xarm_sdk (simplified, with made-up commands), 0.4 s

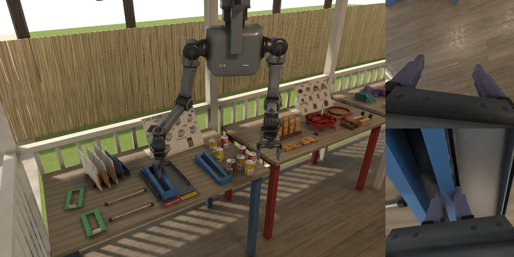R 314 -450 853, 3 2 -100, -51 86 0, 22. L 440 146 1042, 0 0 -100, 0 100 0, 94. Base. Camera 1739 -208 1872, -90 -3 -44, -1 100 -4
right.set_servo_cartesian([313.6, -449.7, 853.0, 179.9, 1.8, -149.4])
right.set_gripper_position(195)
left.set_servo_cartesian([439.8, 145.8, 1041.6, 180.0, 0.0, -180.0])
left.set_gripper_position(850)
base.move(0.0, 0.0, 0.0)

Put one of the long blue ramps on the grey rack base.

right.set_servo_cartesian([314.0, -450.2, 846.1, 180.2, 0.0, -149.3])
right.set_gripper_position(113)
